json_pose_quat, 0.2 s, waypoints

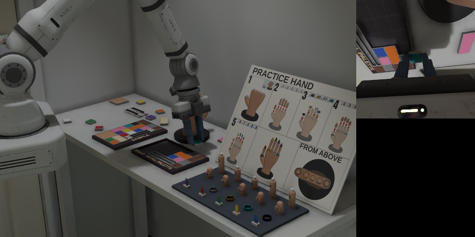R 565 -7 49, 5 -20 -98, 97 26 0, 27. Base. Camera -34 -1532 737, 31 88 -35, 94 -35 -4
{"arm": {"position": [0.565, -0.007, 0.049], "rotation": [0.082, 0.607, 0.788, -0.061], "gripper": 0.027}, "base": [0.000, 0.000, 0.000]}

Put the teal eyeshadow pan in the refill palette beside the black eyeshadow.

{"arm": {"position": [0.538, -0.005, 0.041], "rotation": [0.083, 0.589, 0.801, -0.060], "gripper": 0.025}}
